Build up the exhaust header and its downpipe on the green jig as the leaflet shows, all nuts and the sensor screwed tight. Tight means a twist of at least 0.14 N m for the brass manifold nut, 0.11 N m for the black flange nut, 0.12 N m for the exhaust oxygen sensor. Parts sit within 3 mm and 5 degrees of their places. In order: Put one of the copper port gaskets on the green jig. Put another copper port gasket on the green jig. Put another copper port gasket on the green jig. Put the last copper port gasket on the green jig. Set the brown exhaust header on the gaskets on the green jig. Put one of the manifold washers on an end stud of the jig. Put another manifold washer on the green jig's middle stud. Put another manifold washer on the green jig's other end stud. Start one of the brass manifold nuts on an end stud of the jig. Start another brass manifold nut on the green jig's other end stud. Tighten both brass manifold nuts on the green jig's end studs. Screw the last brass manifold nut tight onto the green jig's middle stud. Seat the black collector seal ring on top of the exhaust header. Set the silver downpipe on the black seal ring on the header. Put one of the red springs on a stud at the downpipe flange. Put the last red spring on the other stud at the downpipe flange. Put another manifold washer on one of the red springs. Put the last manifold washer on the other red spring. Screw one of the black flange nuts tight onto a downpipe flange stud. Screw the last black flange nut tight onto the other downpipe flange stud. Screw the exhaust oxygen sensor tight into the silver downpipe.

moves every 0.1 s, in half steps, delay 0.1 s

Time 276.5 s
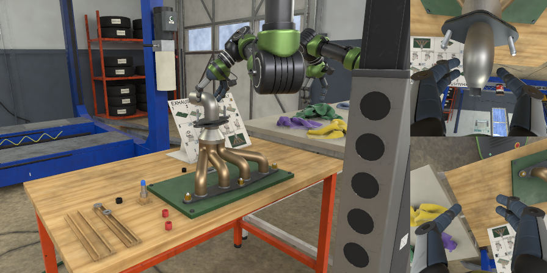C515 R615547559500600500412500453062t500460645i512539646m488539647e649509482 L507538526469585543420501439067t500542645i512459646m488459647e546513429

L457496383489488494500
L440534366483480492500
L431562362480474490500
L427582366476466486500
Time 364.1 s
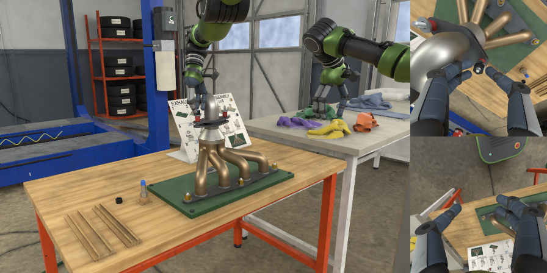C515 R600547481500600500412500453062t500460645i512539646m488539647e634508403 L497546514506598520472520406022t500521645i512482646m488481646e515471436

L505510494496372499500i500498501
L504508495497400498500
L502504494498436499500
hold
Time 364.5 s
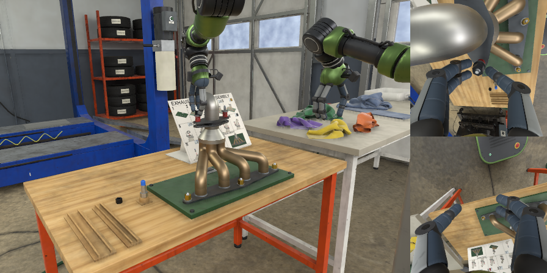C515 R600547481500600500412500453062t500460645i512539646m488539647e634508403 L498548514492598518538519410024t500521645i512480647m488481646e513468438

hold
hold
hold
hold
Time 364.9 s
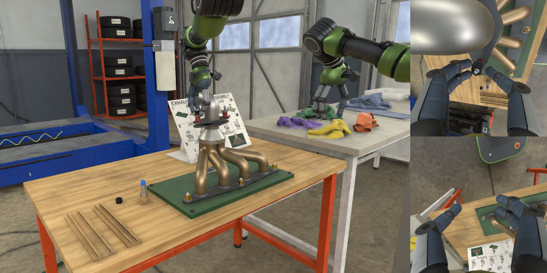C515 R600547480500600500412500453062t500460645i512539646m488539647e634508403 L498548513490598516550519416024t500521645i512480647m488481646e513468437

L500500497500502500500t500495500i500506499m500504500
L500500497500504500500
Lt500495500i500506500m500504500
Lt500495500i500505500m500505500
Lt500495500i500505500m500499500
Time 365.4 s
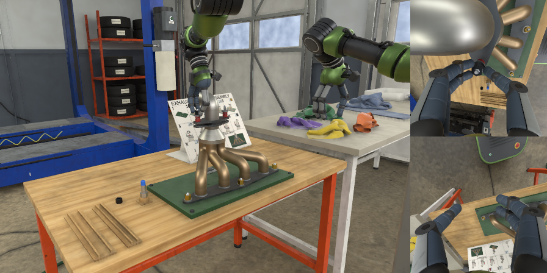C515 R600547481500600500412500453062t500460645i512539646m488539647e634508403 L498548514490598516550519415016t500517645i512484646m488483646e513467438

Lt500499500i500501500m500501500
Lt500489495i500509496m500510496
Lt500479488i500517492m500519492
hold
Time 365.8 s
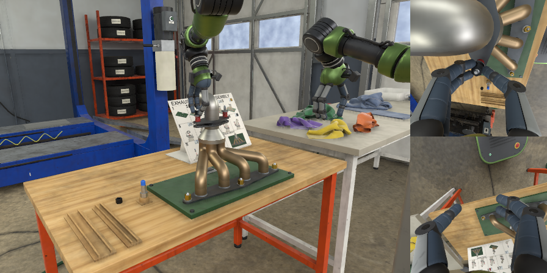C515 R600547480500600500412500453062t500460645i512539646m488539647e634508403 L498549513490598516549519415010t500513645i512487647m488485646e513467438

L498496496500506500500i500517493
L498494496502530501500t500481491
L497494495503562500500
L495494496503596500500
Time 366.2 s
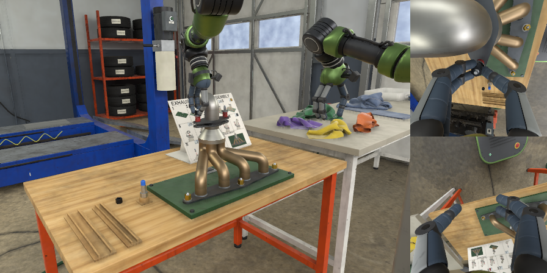C515 R600547481500600500412500453062t500460645i512539646m488539647e634508403 L498549513492598517543519412008t500512644i512488646m488486646e513467438

L494494495503620500500t500478489i500518492m500518493
L494496498502636501500t500475486i500520490m500520491
L494496498500642503500t500473484i500522489m500522490
L494496501500646503500
